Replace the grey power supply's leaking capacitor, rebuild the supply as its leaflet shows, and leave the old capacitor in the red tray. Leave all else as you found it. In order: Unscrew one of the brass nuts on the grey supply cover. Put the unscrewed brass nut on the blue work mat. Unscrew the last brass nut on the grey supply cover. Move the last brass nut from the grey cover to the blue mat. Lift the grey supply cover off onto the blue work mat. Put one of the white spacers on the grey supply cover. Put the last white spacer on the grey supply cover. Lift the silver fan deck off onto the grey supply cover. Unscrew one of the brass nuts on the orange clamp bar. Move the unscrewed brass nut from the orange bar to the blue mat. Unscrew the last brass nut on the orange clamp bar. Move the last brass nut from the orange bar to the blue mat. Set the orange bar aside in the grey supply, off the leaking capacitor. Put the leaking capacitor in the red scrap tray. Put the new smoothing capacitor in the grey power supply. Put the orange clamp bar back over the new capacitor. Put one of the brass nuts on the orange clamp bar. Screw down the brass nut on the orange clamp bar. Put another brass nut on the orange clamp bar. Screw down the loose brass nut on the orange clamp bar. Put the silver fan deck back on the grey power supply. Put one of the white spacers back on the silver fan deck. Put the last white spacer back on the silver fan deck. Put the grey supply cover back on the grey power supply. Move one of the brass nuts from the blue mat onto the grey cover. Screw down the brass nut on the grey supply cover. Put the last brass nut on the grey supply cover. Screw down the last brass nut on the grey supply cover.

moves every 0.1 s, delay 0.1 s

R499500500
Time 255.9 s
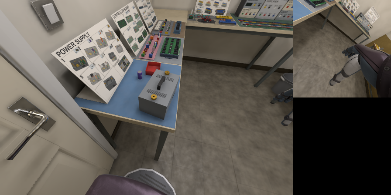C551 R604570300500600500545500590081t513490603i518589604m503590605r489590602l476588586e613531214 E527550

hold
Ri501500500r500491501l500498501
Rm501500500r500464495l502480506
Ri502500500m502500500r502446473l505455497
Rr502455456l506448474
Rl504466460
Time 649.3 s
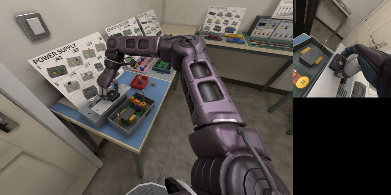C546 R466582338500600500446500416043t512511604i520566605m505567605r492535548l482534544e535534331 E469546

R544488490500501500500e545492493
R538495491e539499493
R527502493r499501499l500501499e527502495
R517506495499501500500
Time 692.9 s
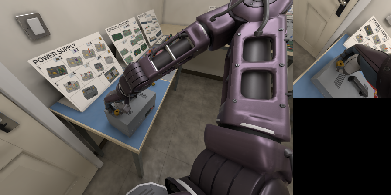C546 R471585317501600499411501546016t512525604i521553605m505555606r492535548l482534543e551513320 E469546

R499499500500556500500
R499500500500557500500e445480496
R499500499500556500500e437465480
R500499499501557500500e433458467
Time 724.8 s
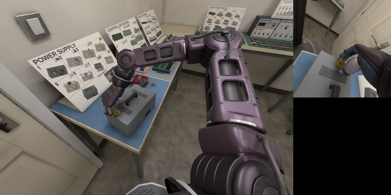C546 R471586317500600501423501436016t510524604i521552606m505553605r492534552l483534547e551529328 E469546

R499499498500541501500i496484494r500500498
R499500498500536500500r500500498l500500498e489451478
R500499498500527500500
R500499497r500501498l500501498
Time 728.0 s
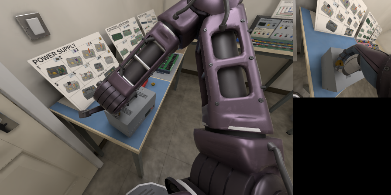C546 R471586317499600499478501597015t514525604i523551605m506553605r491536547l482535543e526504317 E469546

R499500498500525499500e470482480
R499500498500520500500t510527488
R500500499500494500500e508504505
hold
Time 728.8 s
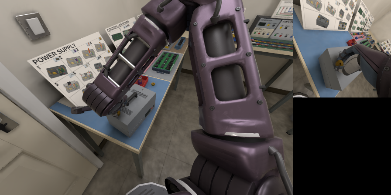C546 R471586317499600499493501600015t514524604i523551605m506553605r491536547l482535543e523501314 E469546

Rt501503500i499498500m500498500
Rt500498500i500502500m500502500
R500500498t501497500i501504500m500504500
R500497498t501493499i501510499m500507499r500499501l500500501
R500489499t500492499i500511499m500509499r500500503l501498502
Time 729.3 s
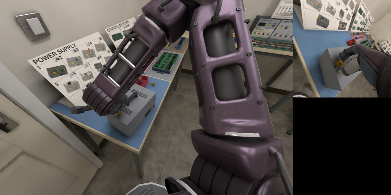C546 R471586317499600499493501600023t514521604i523555605m506557605r491536547l482535543e523501314 E469546

R501481503501500499500t499496500i498508500m500505500r500499504l500499504
R505479510i497502500m499501500l500499503
R510482521r500498504
R517487535500499500500l500500501
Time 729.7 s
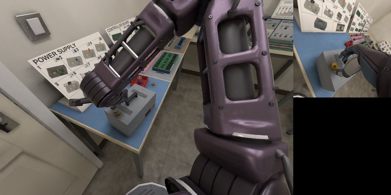C546 R473579321500600500493500600033t513516604i521562605m505562605r491535552l482533547e530499313 E469546

R523492546500498500500r500499503l500500501e544510507
R525496551l501500501
R525499551501499500500i499500500r500500502l501500501e541525511
R525503551501499500500l501500501e540534514
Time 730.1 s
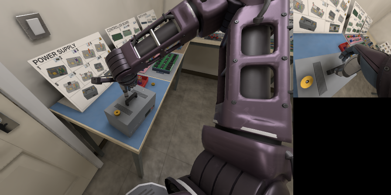C546 R481577338500600499491501600033t513517604i521562605m505562605r491534554l482533548e543502315 E469546

R526508551501498500500l500500501e536539514
R525513551l500500501e531540513
R524518548501499500500l500500501e524540511
R523523546501499500500e520541510
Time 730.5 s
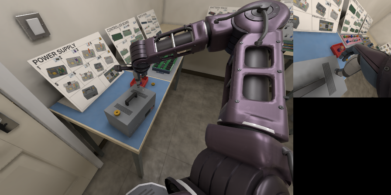C546 R492581361500600499488501599033t513517604i520562605m505562605r491534556l482533549e559520321 E469546

R522527545501498500500l500500501e516542509
R521531543e511539508
R521533542501499500500
R520534541501499500500
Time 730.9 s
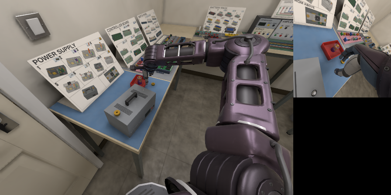C546 R501593378500600499486501599033t513517604i520562605m505562605r491534556l482533550e563535324 E469546

R519533540e495524507
R517530536501499500500l501500500e493523507
R514525530
R509517522
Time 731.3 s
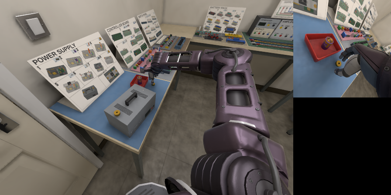C546 R509606393501600499485501599033t513517604i520562605m505562605r491534556l482533550e561543327 E469546

R504510513501499501500
R500504505
hold
hold
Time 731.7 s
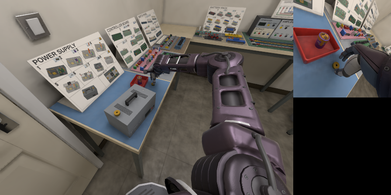C546 R510609397500600500484500599033t513517604i520562605m505562605r491534556l482533550e560545328 E469546

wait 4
R500498499
hold
hold
hold
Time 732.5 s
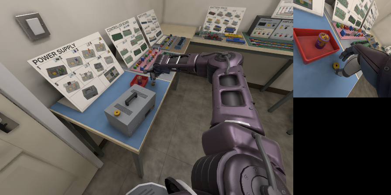C546 R510608397500600500484500599033t513517604i520562605m505562605r491534556l482533550e560545328 E469546

R500506499
R501513500
R500516500
R500513499
R499507498
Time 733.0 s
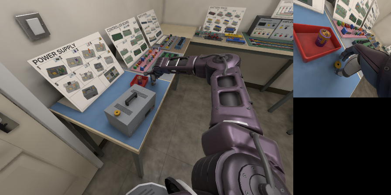C546 R510613398500600500485500599033t513517604i520562605m505562605r491534556l482533550e559547328 E469546

hold
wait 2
Rt500505500i500496500m500496500
hold
Rm500496500
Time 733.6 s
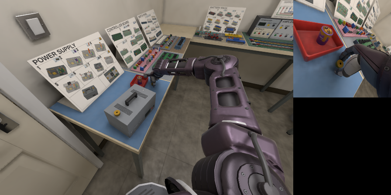C546 R510615397500600500484500599029t513519604i520560605m505560605r491534556l482533550e559548328 E469546

Rt500504500i500496500m500496500
Rt500504500m500496500
Rt500504500i500496500m500496500
Rt500499500i500496500m500496500
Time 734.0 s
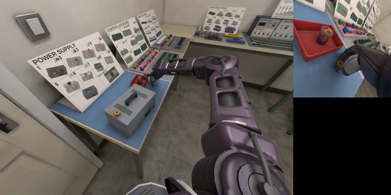C546 R510615397500600500484500599020t513523605i520555605m505555605r491534556l482533550e559548328 E469546

R500500499t500501500i500501500m501500500
Rt500508498i500498500m500498499r500500499
R500498499t501516496i499496499m500496498r500500497l500500498
R500491499t501519494i499492498m499492497
R499484498500498500500t501516494
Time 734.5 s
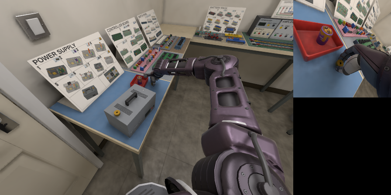C546 R510614397500600500484500599017t513526604i520555605m505555605r491534554l482533548e559547328 E469546

R497482492500491500500t501516495i499490497m500490497r500500498l501500498
R495483486500483500500m500490496r500500498
R493481479500472500500r500500498l501500498
R491479474500464499500r500500498l500500498e521493489
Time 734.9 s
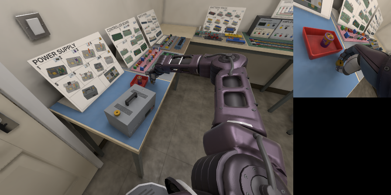C546 R508607393500600500464500593016t513525604i520554605m505554605r492533552l483533546e564545326 E469546

R490476471500459500500
R489476470500458500500t501517494m500492497r500500498l500500498
R489476469500457500500
R489476470500456500500
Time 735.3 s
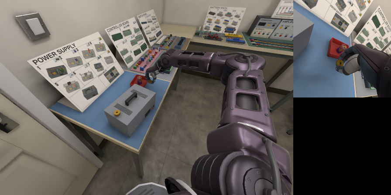C546 R504598382501600501420500559016t513525604i520554605m505554605r492533549l482533544e570544322 E469546

R489476469499456500500r500501498l500501499
R489476469499456500500
R488476469499456500500e489494505
R489477469499457500500
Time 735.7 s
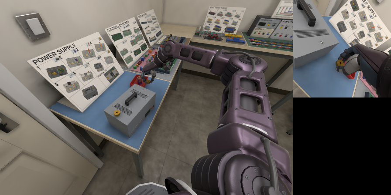C546 R501589370500600501400500504016t513525604i520554605m505554605r492534548l482534543e569544323 E469546

R488479469499457500500
R489482469499457500500e480494509
R489486471499460500500e478485508
R490489475499465500500e477470504
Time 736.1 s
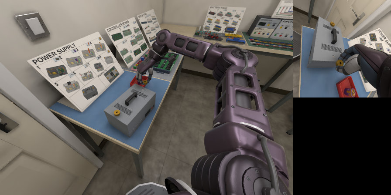C546 R497582360500600501411500455016t513525604i520554605m505554605r492534548l482534543e564542325 E469546

R493492481500474500500e479463500
R496494488500483500500e484470498
R499496493e491484499
hold
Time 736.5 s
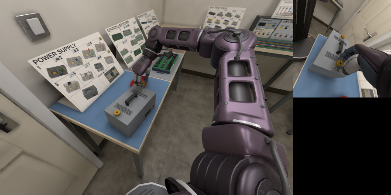C546 R495579354499600500430500429016t513525604i520554605m505554605r492534548l482534543e556529326 E469546

R500500499
hold
hold
hold
R500502499
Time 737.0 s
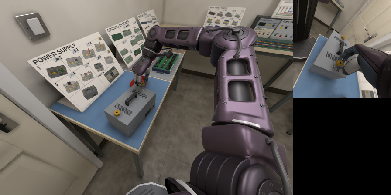C546 R495579354500600500430500429016t513525604i520554605m505554605r492534548l482534543e555529326 E469546

R500506500
R500511500
R499513500
R499511499
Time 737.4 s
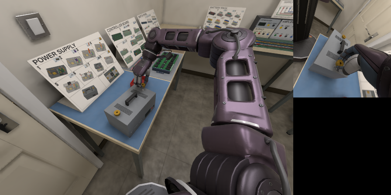C546 R495583354500600500430500429016t513525604i520554605m505554605r492534548l482534543e555531327 E469546

R499508499
hold
hold
hold
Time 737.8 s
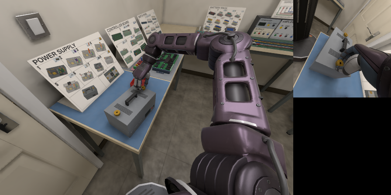C546 R495585354500600500430500429016t513525604i520554605m505553605r492534548l482534543e555532327 E469546

R499500499500511500500
R500500500500523499500e523508493
R500500500500538499500e534512489
R500500500500549500500
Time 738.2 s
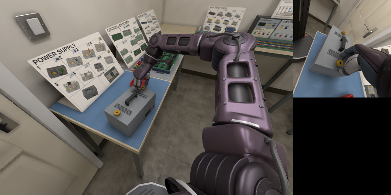C546 R495585354500600500421500439016t513525604i520554605m505553605r492534548l482534543e559532326 E469546

R501500499501554500500e539507481
R500500499501555500500
R500499499500553500500t502516495m500491496r500501499l500501500
R500500499500550501500e515498489
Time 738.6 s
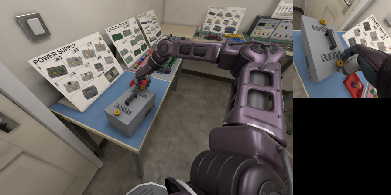C546 R495586354501600500401501513016t513525604i520554605m505554605r492534548l482534543e575534318 E469546

R500500499500549501500e507506496
R500500499500550500500e501509502
R500499499500552500500
R500499498500555500500
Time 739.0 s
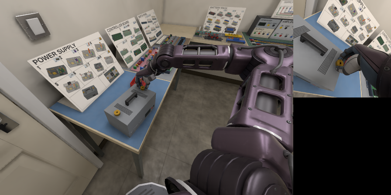C546 R495586354500600500430500572016t513525604i520554605m505553605r492535547l482535543e575536318 E469546

R499498498500556500500e468478514
R498498498500556500500e456464513
R498498498500556500500e445452508
R499498498500557499500e435445500
